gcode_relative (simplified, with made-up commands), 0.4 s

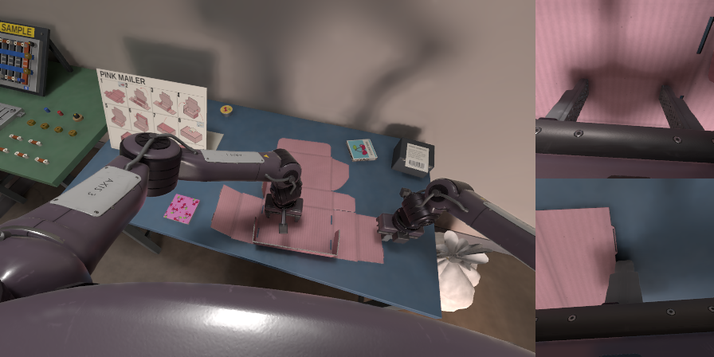R 421 -338 792, 0 0 -100, -4 -100 0, 0. L 451 -2 795, 7 0 -100, 4 100 0, 84. Base. Head 7 57. Camera 122 7 1541, 54 7 -84, 12 -99 0

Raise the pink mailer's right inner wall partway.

T1 G91 G1 X-0.2 Y9.1 Z18.7 A6.4 B-0.1 C-0.1 S0.4
T2 G91 G1 X0.1 Y-0.3 Z-0.1
